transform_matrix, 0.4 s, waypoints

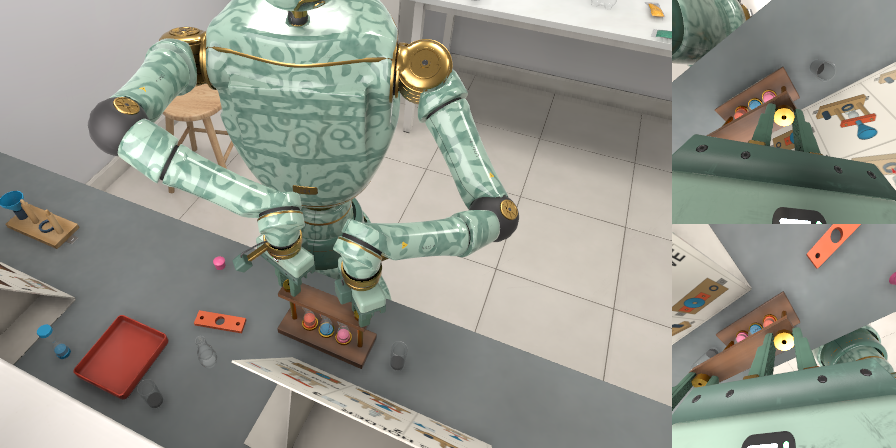R 424 20 148, 1 -1 -100, -56 -83 0, 25. L 469 170 148, 0 1 -100, 87 49 0, 25. Base. Camera 989 220 1002, -65 -12 -75, -15 99 -2
right matrix: 0.825 -0.565 0.011 0.424 -0.564 -0.825 -0.008 0.020 0.013 0.000 -1.000 0.148; gripper: 0.025
left matrix: -0.495 0.869 -0.002 0.469 0.869 0.495 0.009 0.170 0.008 0.003 -1.000 0.148; gripper: 0.025
base: 0.000 0.000 0.000

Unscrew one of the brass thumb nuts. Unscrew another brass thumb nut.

right matrix: 0.990 -0.140 0.012 0.423 -0.140 -0.990 -0.003 0.021 0.013 0.001 -1.000 0.149; gripper: 0.000
left matrix: -0.829 0.559 0.001 0.468 0.559 0.829 0.012 0.170 0.006 0.011 -1.000 0.148; gripper: 0.000
